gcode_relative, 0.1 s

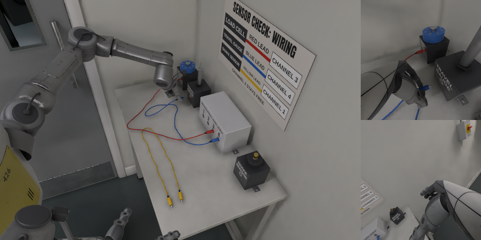R 470 -79 328, 45 74 -50, 84 -55 -5, 104, tips 9 -10 133, 25 112 135, 7 113 135, -11 113 131. L 572 660 45, 44 -9 -90, 30 -92 24, 0, tips 18 -39 122, 19 -62 123, 7 -48 69, -11 -46 61. Camera 525 -321 894, 4 70 -71, 100 -6 0

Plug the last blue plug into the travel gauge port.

T2 G91 G1 X2.8 Y0.8 Z0.7 A0.0 B0.5 C0.3 S0.0
T2 M100 (thumb) 0.0 -2.4 -1.4
T2 M100 (index) 0.2 2.4 -1.7
